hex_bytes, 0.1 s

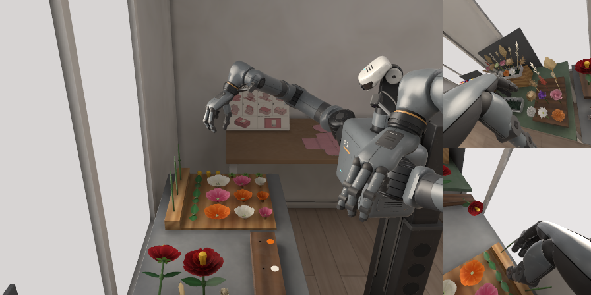R -13 517 1295, 2 100 -3, -91 1 -41, 28, tips 17 24 123, 25 69 125, 6 69 125, -13 40 67. L 274 381 599, 0 100 0, 80 1 60, 96, tips 17 13 122, 29 -106 123, 6 -107 125, -18 -107 121. Base. Camera 910, 0 42 91, 100 1 0

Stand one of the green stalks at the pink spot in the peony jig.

7EA8237D87ED7DF81CB50800800800800800800800800800800800800800800800800800800000800800800800800800800800800800800800800800800
